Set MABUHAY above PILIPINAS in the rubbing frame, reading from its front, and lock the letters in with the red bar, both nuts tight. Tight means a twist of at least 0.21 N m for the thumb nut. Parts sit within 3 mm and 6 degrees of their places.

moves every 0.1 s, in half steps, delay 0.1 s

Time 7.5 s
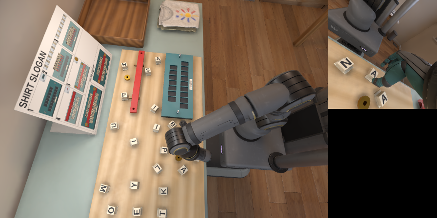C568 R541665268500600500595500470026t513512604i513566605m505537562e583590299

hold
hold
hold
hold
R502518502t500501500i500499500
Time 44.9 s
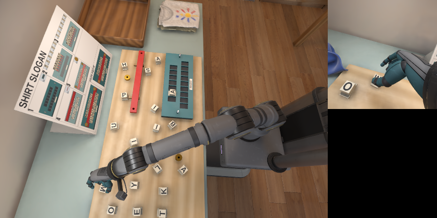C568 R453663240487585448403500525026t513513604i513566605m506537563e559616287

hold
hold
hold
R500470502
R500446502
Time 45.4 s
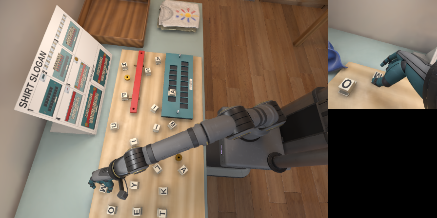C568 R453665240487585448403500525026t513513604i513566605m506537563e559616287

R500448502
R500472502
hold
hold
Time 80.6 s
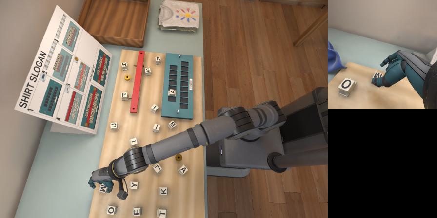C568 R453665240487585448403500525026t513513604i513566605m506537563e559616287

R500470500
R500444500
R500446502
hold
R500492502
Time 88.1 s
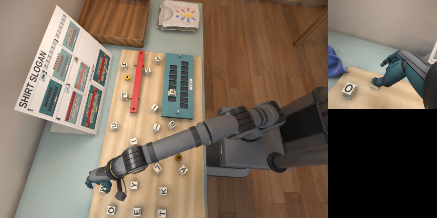C568 R453659240487585448403500525026t513513604i513566605m506537563e559615287

R500538502
R500526502
hold
hold
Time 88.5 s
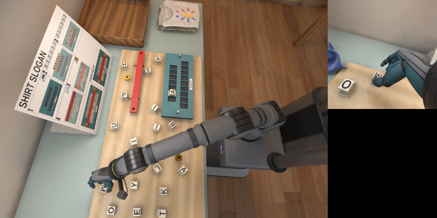C568 R453665240487585448403500525026t513513604i513566605m506537563e559616286

hold
R500470500
R500444500
R502446502
hold
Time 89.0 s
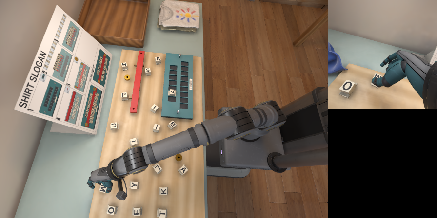C568 R453659240487585448403500525026t513513604i513566605m506537563e559615287

R500492502
hold
hold
hold
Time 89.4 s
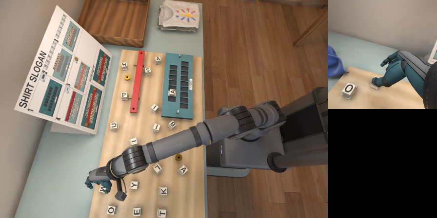C568 R453657240487585448403500525026t513513604i513566605m506537563e560615287

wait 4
R500514502
R500528502
R500538502
R500538502
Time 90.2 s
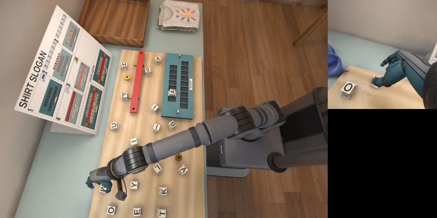C568 R453661240487585448403500525026t513513604i513566605m506537563e559616286

R500526502
hold
hold
hold
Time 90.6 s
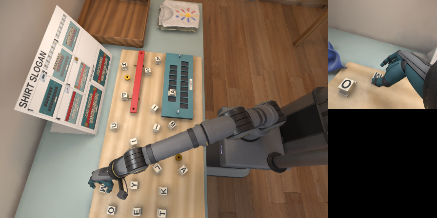C568 R453665240487585448403500525026t513513604i513566605m506537563e559616286

R500470500
R500446500
R500446502
hold
R500492502
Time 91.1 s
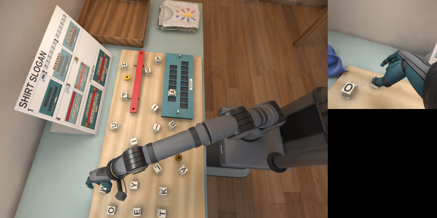C568 R453658240487585448403500525026t513513604i513566605m506537563e560615287

hold
hold
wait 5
R500512502
R500528502
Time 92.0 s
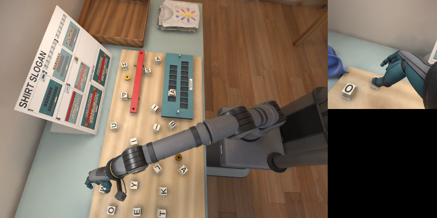C568 R453658240487585448403500525026t513513604i513566605m506537563e559615287

R500538502
R500538502
R500524502
R500512502
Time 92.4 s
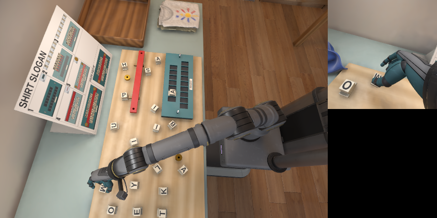C568 R453664240487585448403500525026t513513604i513566605m506537563e559616286

hold
hold
hold
R500470500
R500446500
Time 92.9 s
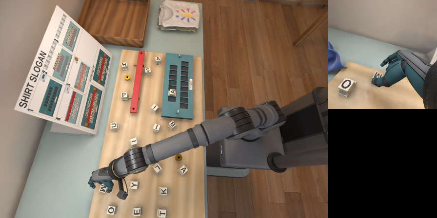C568 R453664240487585448403500525026t513513604i513566605m506537563e559616286

R502446502
hold
R500492502
hold
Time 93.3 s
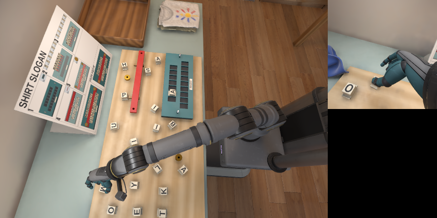C568 R453657240487585448403500525026t513513604i513566605m506537563e560615287

hold
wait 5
R500512502
R500528502
R500538502
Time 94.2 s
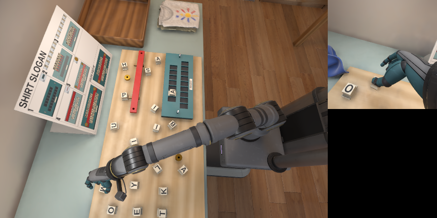C568 R453659240487585448403500525026t513513604i513566605m506537563e559615286

R500538502
R500524502
R500512502
hold
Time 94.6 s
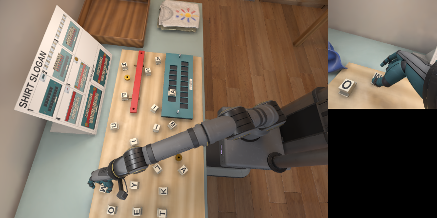C568 R453665240487585448403500525026t513513604i513566605m506537563e559616286

hold
hold
R500470500
R500446500
R502446502
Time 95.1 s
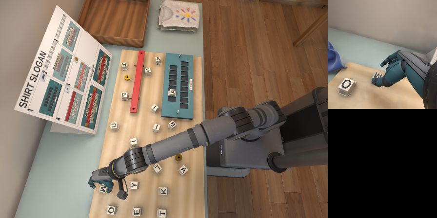C568 R453662240487585448403500525026t513513604i513566605m506537563e559616286

hold
R500492502
hold
hold
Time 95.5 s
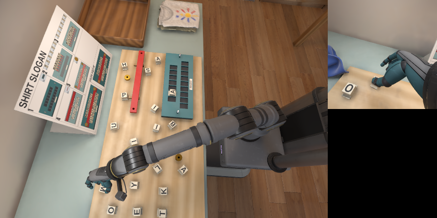C568 R454657240487585448403500525026t513513604i513566605m506537563e560615287

hold
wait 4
R500512502
R500528502
R500538502
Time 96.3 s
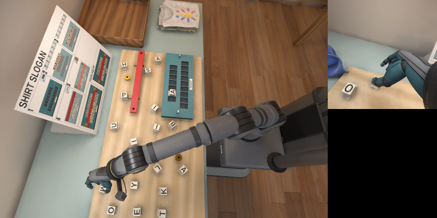C568 R453659240487585448403500525026t513513604i513566605m506537563e559615286

R500538502
R500524502
R500512502
hold
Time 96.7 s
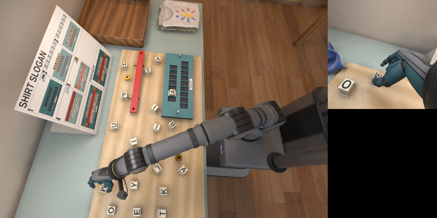C568 R453665240487585448403500525026t513513604i513566605m506537563e559616286

hold
hold
R500470500
R500446500
R500446502
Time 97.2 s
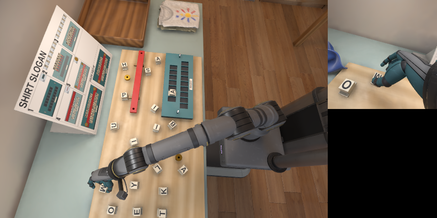C568 R453661240487585448403500525026t513513604i513566605m506537563e559616286

hold
R500492502
hold
hold
hold
